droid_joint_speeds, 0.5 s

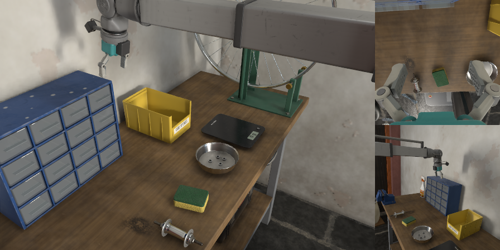R joints 91 219 219 0 -78 0, 38 -958 367, 0 -21 -98, -100 0 0, 70. Torso joints 938. Camera 612 -335 717, -70 -46 -54, -54 84 -1

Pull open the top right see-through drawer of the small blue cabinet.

[0.00, 0.000, 0.000, 0.00, 0.00, 0.00, 0.00, -0.097]
